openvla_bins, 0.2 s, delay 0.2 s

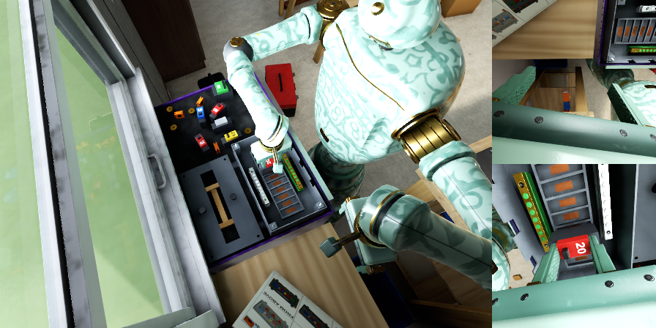R 81 -11 877, 8 40 91, -92 39 -9, 43. L 228 158 573, 9 39 91, -16 -90 40, 110. Base. Camera 907, -8 -40 -91

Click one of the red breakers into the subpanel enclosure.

128 130 132 128 128 128 77 128 128 128 128 128 128 255 128 128 128
